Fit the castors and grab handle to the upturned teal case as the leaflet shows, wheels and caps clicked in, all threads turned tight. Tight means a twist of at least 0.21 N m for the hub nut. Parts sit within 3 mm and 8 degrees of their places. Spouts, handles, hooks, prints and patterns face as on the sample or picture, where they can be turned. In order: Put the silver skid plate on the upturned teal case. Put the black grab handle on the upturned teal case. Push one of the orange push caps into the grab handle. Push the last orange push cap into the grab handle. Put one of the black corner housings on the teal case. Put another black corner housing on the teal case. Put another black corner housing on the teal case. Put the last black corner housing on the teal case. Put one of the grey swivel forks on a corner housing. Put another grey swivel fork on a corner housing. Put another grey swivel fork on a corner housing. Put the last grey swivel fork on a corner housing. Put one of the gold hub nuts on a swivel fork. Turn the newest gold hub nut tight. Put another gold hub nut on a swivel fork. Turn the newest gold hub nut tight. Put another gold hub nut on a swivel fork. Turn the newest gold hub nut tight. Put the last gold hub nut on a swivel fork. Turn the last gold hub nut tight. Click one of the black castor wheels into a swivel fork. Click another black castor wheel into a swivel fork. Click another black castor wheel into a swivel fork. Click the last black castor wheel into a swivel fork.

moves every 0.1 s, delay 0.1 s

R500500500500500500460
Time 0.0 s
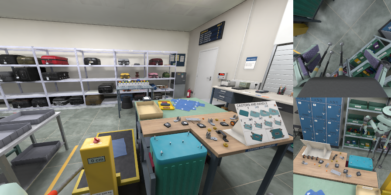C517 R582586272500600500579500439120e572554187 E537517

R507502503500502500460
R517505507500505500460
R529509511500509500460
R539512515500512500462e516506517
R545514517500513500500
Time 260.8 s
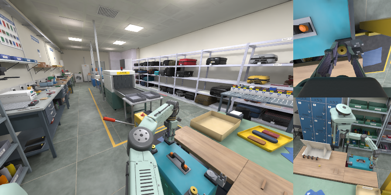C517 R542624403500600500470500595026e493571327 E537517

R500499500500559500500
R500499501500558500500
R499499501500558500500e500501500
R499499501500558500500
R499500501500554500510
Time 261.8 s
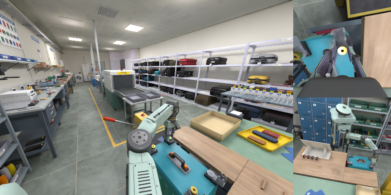C517 R542624402500600500592500539032e493574328 E537517

R501501500500442500500e501496499
R501501500500442500500
R501500500500442500500
R500499500500442500500e500496499
R500500500500446500500
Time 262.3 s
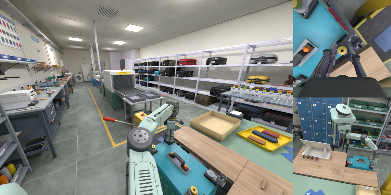C517 R542624402500600500507500600032e493572327 E537517

R500499500500464500500
hold
R500500500
hold
R500500500500500500483
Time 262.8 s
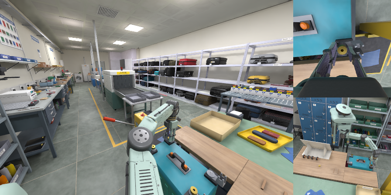C517 R542624402500600500457500590032e493571327 E537517

R500500501500501500500
R500500501500505500500
R500500501500524500500
R499500500500544500500e500501500
R499500500500555500500
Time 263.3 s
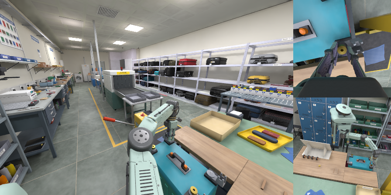C517 R543624403500600500478500598026e493572328 E537517

R499500500500558500500
R500500501500559500500e500503500
R500500501500558500500
R500500501500557500500e499502499
R500500501500554500510
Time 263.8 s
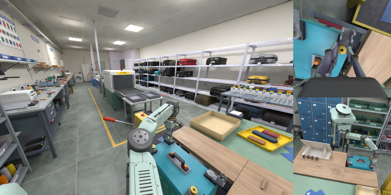C517 R543624402500600500573500569025e493573328 E537517

R499500501500534500507
R498500500500510500500
R499500499500479500500e499496499
R500500499500456500500
R501500500500443500500
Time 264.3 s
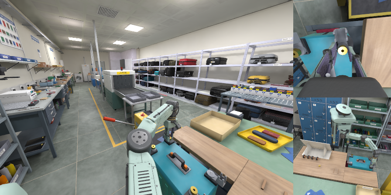C517 R542624402500600500585500553032e493574328 E537517

R501501500500442500500e500497499
R501500500500441500500
R501499500500442500500e500495498
R500500500500441500500
R500500500500445500483e500495499
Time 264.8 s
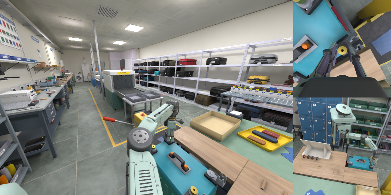C517 R542624402500600500498500600032e493572327 E537517

R500500500500464500500
R499500501501491500500
R500501501500522500500
R500501501500545500500
R500501501500556500500e501502501
